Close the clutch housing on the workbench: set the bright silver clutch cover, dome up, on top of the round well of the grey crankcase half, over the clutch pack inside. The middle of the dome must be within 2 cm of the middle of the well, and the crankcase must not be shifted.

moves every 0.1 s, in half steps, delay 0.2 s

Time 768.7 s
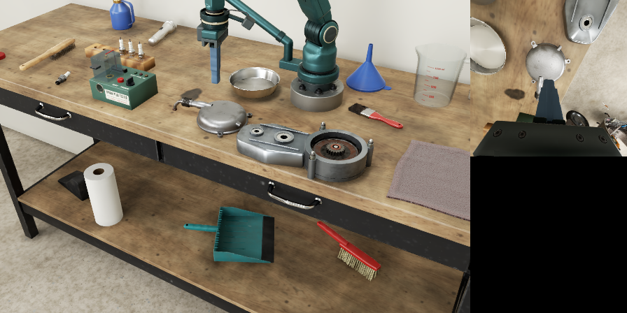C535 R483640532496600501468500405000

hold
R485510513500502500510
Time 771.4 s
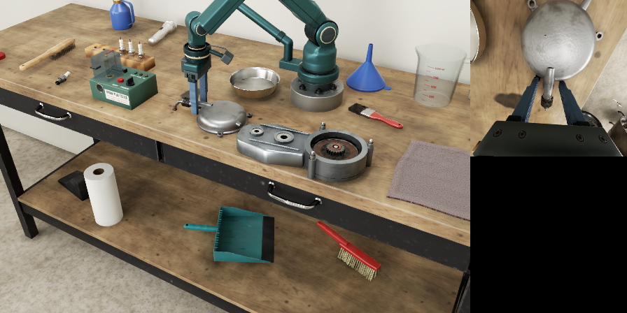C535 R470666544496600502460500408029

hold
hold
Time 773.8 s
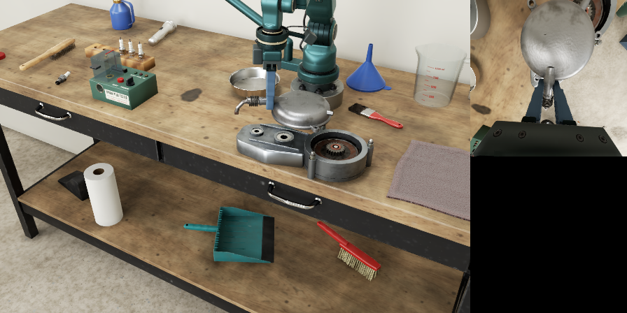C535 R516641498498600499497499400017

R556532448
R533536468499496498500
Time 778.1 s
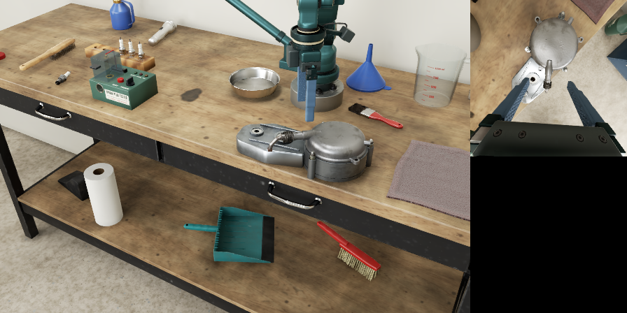C535 R532633484502600498506498400080

hold
hold
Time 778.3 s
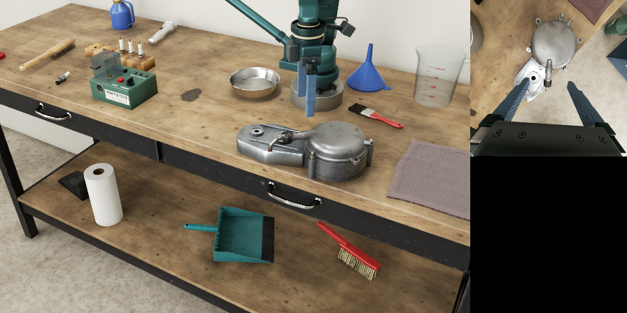C535 R532632484502600498506498400080

hold
hold
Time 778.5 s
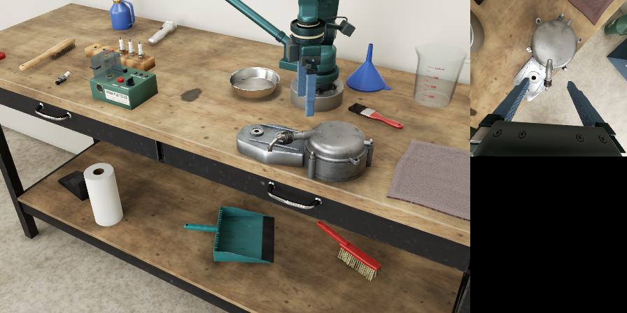C535 R532632484502600498506498400080

hold
hold
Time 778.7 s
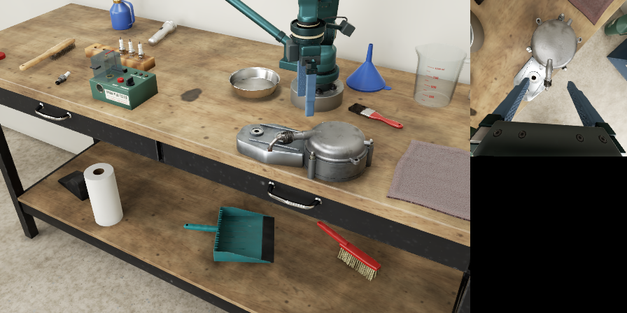C535 R532632484502600498506498400080

hold
hold
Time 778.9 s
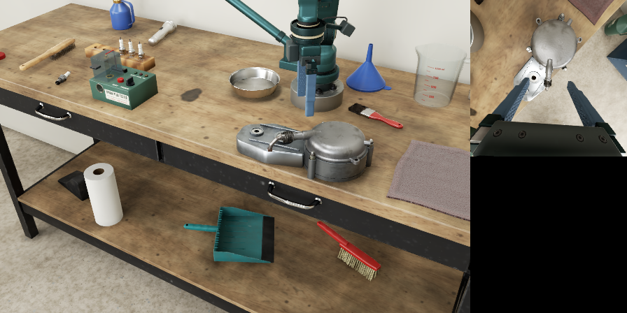C535 R532632484502600498506498400080

hold
hold
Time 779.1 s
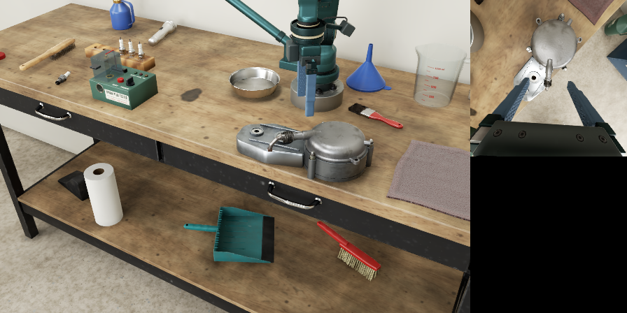C535 R532632484502600498506498400080

done
